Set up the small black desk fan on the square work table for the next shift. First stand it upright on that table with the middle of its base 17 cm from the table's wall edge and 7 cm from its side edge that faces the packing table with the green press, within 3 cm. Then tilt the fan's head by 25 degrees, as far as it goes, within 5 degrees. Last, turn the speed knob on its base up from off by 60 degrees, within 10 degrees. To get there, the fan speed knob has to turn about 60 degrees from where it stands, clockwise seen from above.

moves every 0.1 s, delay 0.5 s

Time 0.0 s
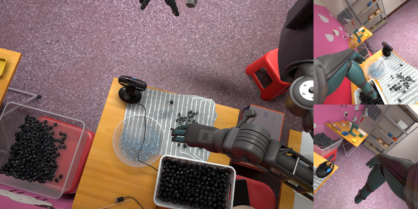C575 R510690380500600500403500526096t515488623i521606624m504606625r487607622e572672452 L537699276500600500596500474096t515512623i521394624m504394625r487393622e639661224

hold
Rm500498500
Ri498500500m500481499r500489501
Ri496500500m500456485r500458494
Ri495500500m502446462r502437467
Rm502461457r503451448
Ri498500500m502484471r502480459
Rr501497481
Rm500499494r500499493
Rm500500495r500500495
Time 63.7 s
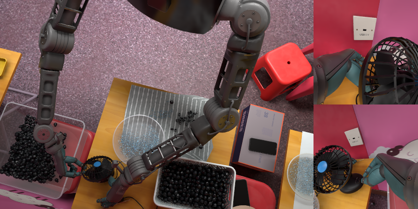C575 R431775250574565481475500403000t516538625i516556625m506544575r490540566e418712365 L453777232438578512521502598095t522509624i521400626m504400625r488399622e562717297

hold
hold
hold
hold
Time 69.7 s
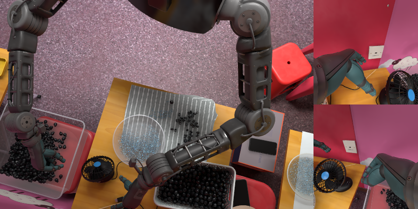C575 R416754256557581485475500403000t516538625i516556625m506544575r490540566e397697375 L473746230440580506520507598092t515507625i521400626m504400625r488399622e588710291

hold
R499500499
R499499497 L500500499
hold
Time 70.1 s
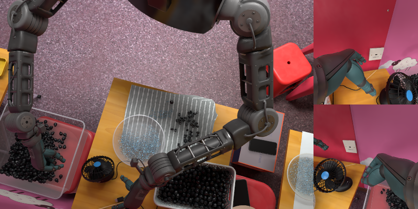C575 R416754256557581485475500403000t516538625i516556625m506544575r490540566e397698375 L474744230440580507520507598092t515507625i521400626m504400625r488399622e590708291

R500500498
L500501500
hold
hold
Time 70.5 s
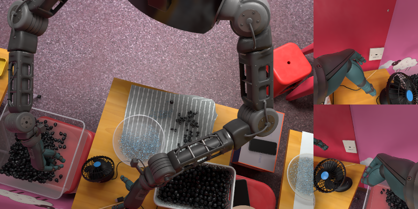C575 R415754255557581486475500403000t516538625i516556625m506544575r490540566e398697374 L474744230440580507520507598092t515507625i521400626m504400625r488399622e590708291

hold
hold
hold
hold
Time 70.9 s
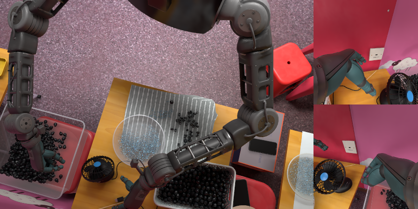C575 R415754255557581486475500403000t516538625i516556625m506544575r490540566e398697374 L474744230440580507520507598092t515507625i521400626m504400625r488399622e590708291

hold
hold
hold
hold
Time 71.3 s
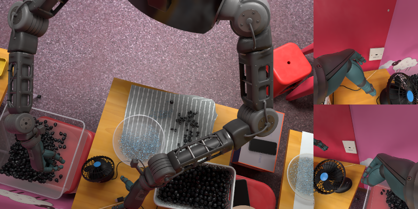C575 R415754255557581485475500403000t516538625i516556625m506544575r490540566e398697374 L474744230440580507520507598092t515507625i521400626m504400625r488399622e590708291

hold
hold
hold
hold
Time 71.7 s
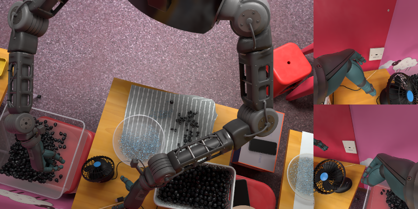C575 R415754255557581485475500403000t516538625i516556625m506544575r490540566e398697374 L474744230440580507520507598092t515507625i521400626m504400625r488399622e590708291

hold
hold
hold
hold
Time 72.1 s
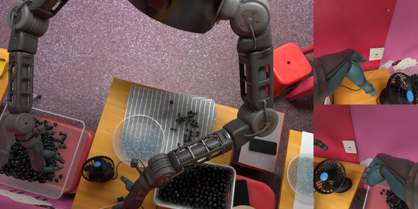C575 R415754255557581485475500403000t516538625i516556625m506544575r490540566e398697374 L474744230440580507520507598092t515507625i521400626m504400625r488399622e590708291

hold
hold
hold
hold
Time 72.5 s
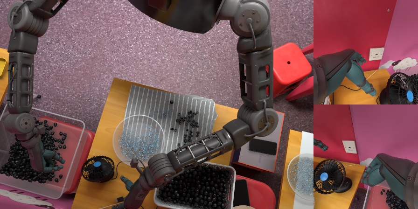C575 R415754255557581485475500403000t516538625i516556625m506544575r490540566e398697374 L474744230440580507520507598092t515507625i521400626m504400625r488399622e590708291

hold
hold
hold
hold
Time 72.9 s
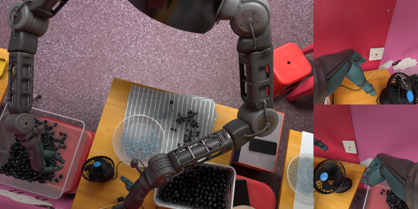C575 R415754255557581485475500403000t516538625i516556625m506544575r490540566e398697374 L474744230440580507520507598092t515507625i521400626m504400625r488399622e590708291

hold
hold
hold
hold
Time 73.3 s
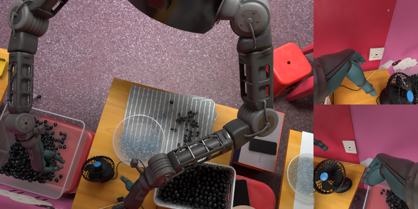C575 R415754255557581485475500403000t516538625i516556625m506544575r490540566e398697374 L474744230440580507520507598092t515507625i521400626m504400625r488399622e590708291

hold
hold
hold
hold
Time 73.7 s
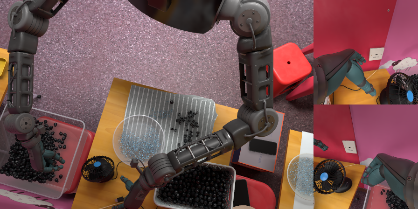C575 R415754255557581485475500403000t516538625i516556625m506544575r490540566e398697374 L474744230440580507520507598092t515507625i521400626m504400625r488399622e590708291

hold
hold
hold
hold
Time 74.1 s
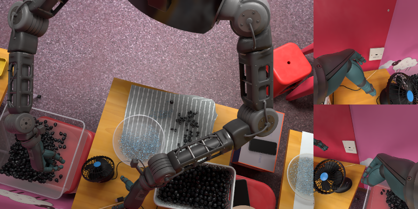C575 R415754255557581485475500403000t516538625i516556625m506544575r490540566e398698374 L474744230440580507520507598092t515507625i521400626m504400625r488399622e590708291

hold
hold
hold
hold
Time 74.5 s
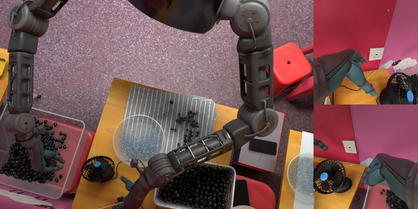C575 R415754255557581485475500403000t516538625i516556625m506544575r490540566e398698374 L474744230440580507520507598092t515507625i521400626m504400625r488399622e590708291

hold
hold
hold
hold
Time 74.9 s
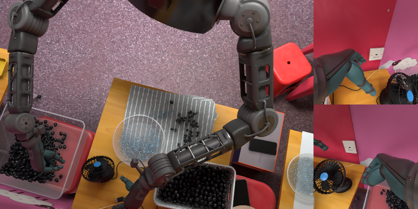C575 R415754255557581485475500403000t516538625i516556625m506544575r490540566e398698374 L474744230440580507520507598092t515507625i521400626m504400625r488399622e590708291

done
